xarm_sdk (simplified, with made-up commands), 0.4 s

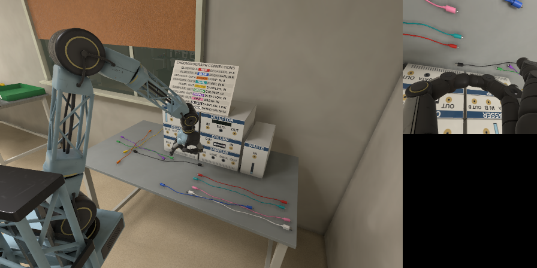R 574 -301 192, 37 4 -93, 5 100 6, 0, tips 0 -12 156, 30 95 176, 0 5 158, -30 94 176. Base. Camera -340 -492 774, 88 13 -45, 16 -99 4
arm.set_servo_cartesian([574.1, -301.4, 192.5, 176.5, 21.4, 176.1])
arm.set_gripper_position(0)
arm.move_thumb(0.0, -11.8, 156.2)
arm.move_index(30.3, 95.0, 175.8)
arm.move_middle(0.0, 4.6, 157.9)
arm.move_ring(-30.3, 94.3, 175.9)
base.move(0.0, 0.0, 0.0)

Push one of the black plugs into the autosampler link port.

arm.set_servo_cartesian([615.5, -359.8, 99.8, 177.4, 21.6, 172.4])
arm.move_thumb(0.0, 2.0, 148.0)
arm.move_index(30.3, 94.8, 175.9)
arm.move_middle(0.0, -17.5, 142.6)
base.move(0.1, 0.0, 0.0)
